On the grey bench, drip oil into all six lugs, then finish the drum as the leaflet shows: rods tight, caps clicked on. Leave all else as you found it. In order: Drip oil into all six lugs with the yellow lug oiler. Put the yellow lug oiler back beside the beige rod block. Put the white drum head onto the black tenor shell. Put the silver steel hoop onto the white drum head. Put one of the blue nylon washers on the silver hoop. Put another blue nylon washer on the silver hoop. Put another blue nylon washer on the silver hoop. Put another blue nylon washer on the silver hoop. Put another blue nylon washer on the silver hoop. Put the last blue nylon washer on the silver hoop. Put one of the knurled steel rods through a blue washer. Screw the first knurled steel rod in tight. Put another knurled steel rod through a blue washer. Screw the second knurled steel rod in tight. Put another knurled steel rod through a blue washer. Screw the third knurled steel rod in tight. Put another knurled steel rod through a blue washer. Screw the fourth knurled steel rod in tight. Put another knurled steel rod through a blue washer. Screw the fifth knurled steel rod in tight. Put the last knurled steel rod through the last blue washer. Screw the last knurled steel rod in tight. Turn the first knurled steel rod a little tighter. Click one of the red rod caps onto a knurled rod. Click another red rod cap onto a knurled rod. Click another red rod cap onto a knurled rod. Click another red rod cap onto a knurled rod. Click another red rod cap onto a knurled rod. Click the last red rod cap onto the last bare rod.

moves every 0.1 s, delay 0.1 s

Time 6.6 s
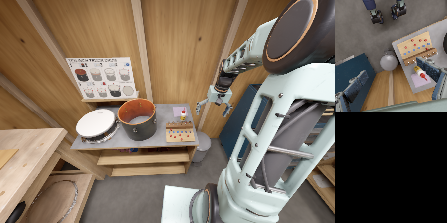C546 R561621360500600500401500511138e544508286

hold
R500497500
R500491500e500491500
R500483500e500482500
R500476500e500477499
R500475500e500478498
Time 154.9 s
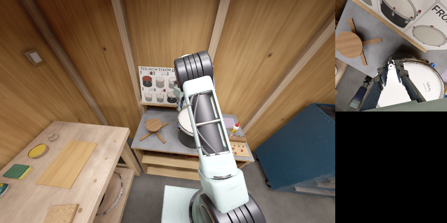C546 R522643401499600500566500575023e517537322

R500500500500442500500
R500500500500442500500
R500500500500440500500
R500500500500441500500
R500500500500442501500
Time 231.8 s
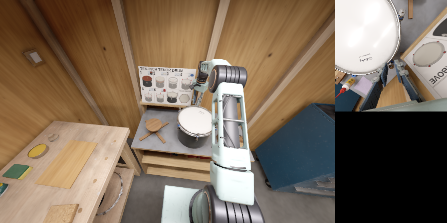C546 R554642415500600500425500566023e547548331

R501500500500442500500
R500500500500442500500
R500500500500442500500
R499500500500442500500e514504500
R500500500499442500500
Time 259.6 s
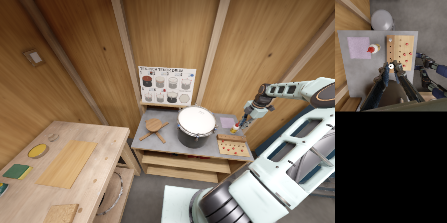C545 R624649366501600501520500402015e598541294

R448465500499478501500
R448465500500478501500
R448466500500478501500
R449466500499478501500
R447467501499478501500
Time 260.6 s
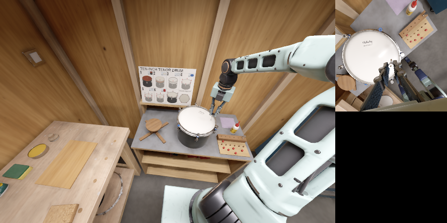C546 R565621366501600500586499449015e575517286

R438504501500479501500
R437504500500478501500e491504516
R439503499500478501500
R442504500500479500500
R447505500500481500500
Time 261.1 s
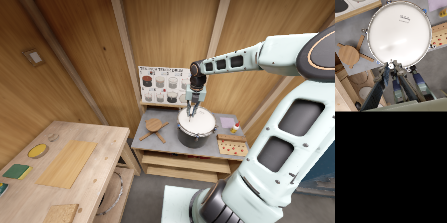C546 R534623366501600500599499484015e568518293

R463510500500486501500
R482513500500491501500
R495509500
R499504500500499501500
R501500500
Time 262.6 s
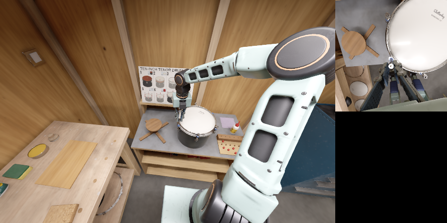C546 R518635366500600500600500507015e565524304

hold
hold
hold
R500506500
R500512500
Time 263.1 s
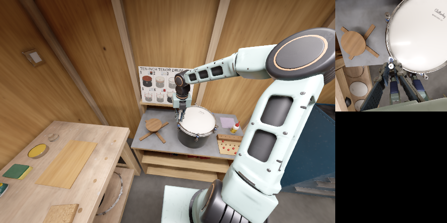C546 R518635366500600500600500507015e565524305

R500514501
R500514501
R500511500
R500508500501504500500
R500504500501524500500
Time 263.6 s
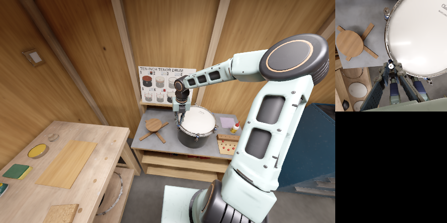C546 R518642366500600500600500506015e565527308

R500503500500546500500
R500503500499557500500
R500503500500560500500
R500503500500560499500
R500503500499559499500
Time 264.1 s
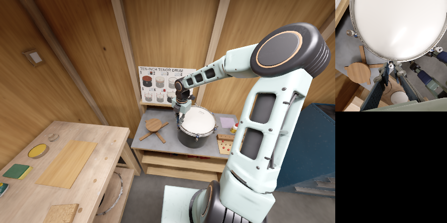C545 R518642366500600501567501426015e557522306

R501503500499559500500
R501503499500559500500
R500502499500560499500e484495497
R500502499500560499500
R500502499500559500500
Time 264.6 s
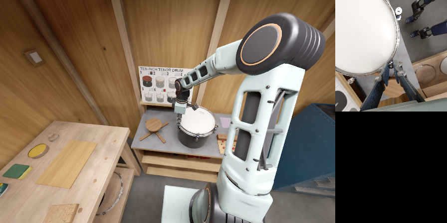C545 R518642366500600501465500406015e547518304

R500502499500560500500
R500502499499560500500
R500502499499559500500
R500502499500559500500
R500502499500560500500
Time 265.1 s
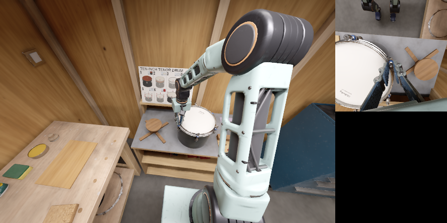C545 R518643366500600501401500489015e538516302

R500502499499560500500
R500502499499560500500
R500502499500559500500
R500502500500560500500
R500502500500560500500
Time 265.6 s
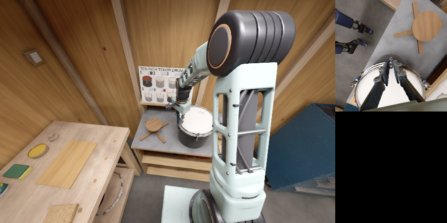C545 R518643366499600501445499583015e530515301

R499502500500560500500
R500502500500560500500
R500502500500559500500
R500502500500560500500e487503500
R500502500499555500500
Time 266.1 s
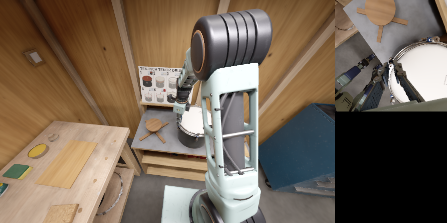C545 R518643366499600501540500592015e522516300

R500502500500535500500
R500502500500513499500
hold
hold
R500502500500500500510
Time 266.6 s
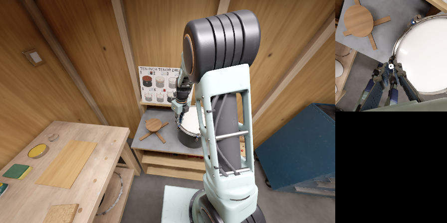C545 R518643366500600500581500558015e518516299

R500502500500500500508
hold
hold
R500500500500496500500
R500500500500476500500
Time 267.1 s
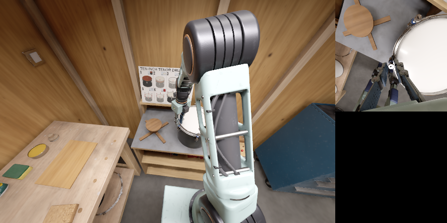C546 R518643366500600500581500559023e518516300

R500500499500454500500
R500499499500443500500
R500499500500441500500
R499500500499441500500
R500500500499441500500
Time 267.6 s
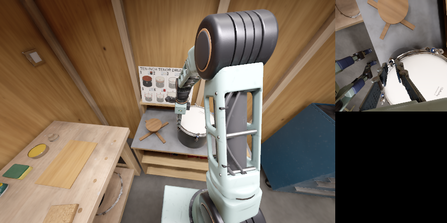C546 R518643366500600501505499600023e524516300

R500500500500441501500
R500499500500442501500
R500499500500441500500
R500500500500441500500
R500500500500442500500
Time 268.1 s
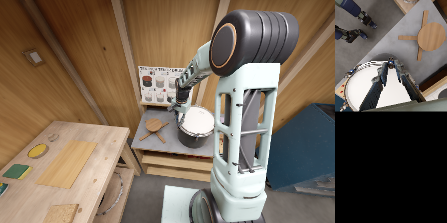C546 R518643366500600501418500558023e532515301

R500500500499441500500
R500500500499442500500
R500500500500441500500e519503503
R500500500500440500500
R500500500500441500500
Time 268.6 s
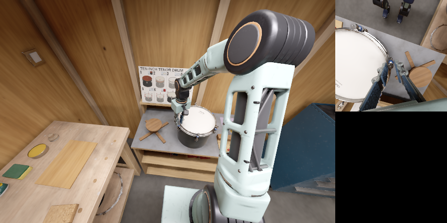C546 R518643366500600500411500454023e540516303

R499499500500441501500
R500500500500441500500
R501500500500442500500
R500500500500442500500
R500500500500441500500
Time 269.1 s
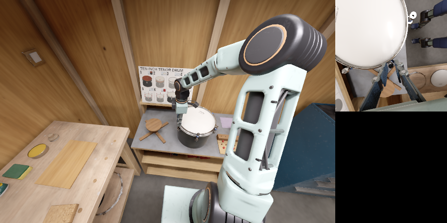C546 R518642366500600500501500400023e549519304

R500500500500442500500
R500500500500442500500
R500500500500441500500
R500500500499441500500
R500499500500445500485e522513506
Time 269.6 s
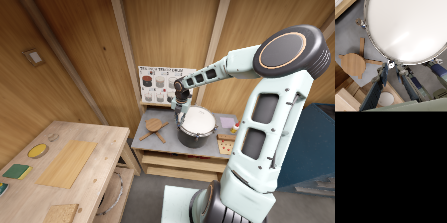C546 R518642366500600500594500466023e559523306

R500500500500466500500
R500500500500488500500
hold
hold
hold
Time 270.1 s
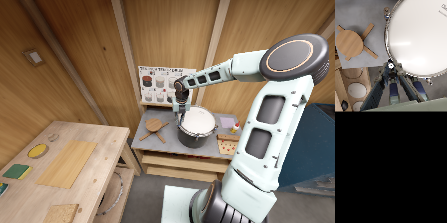C546 R518642366501600500600499507015e565527308

R499500500500504500500
R499500500500524500500
R499500500500547500500
R499500500500557500500
R499500500500559500500
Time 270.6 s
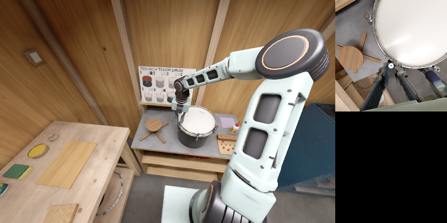C545 R518642366500600500592500462015e561524307

R499500500500559500500
R500500500500559500500
R500501499500559500500
R500501499500558499500
R500501499500559499500
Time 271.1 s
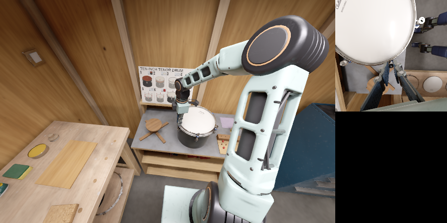C546 R518642366499600500518500402015e551519305

R500501499500559500500
R500501499500558500500
R500501499499559500500
R500501499499559500500
R500501499499559500500
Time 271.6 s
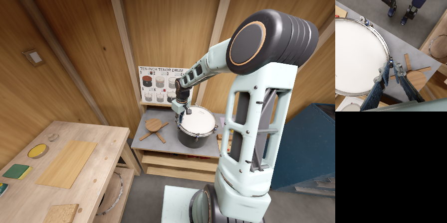C546 R518642366500600501421500439015e541516302

R499501499500559500500e488499498
R499501499500559500500
R499501499499559500500
R499501499499559500500
R499501499500558500500
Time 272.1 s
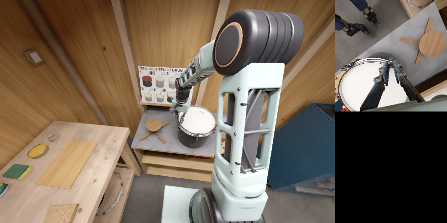C546 R518642366500600500415500553015e533515301

R499501499500558500500
R499501499500559500500
R499501499500559500500
R499501499500558500500
R499501499500558500500
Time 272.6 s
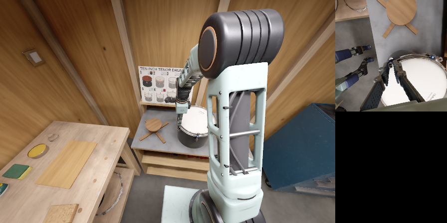C546 R518642366500600501509500600015e525515300

R499501499500559500500
R499501500499555500500
R499501500499535500500
hold
hold
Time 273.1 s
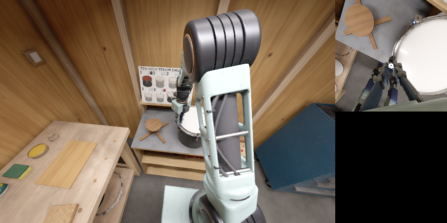C546 R518642366499600500581501558015e518516299

hold
R499501500500500500510
R499501500500500500508
hold
hold
R501500500500487500500
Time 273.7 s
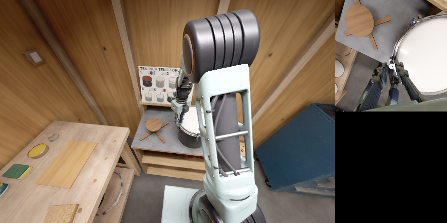C546 R517643366500600500581501558023e518516299

R501500500500463500500
R501499500500447500500
R500499500500442500500
R500500500500442500500
R500500500500440500500e519498503
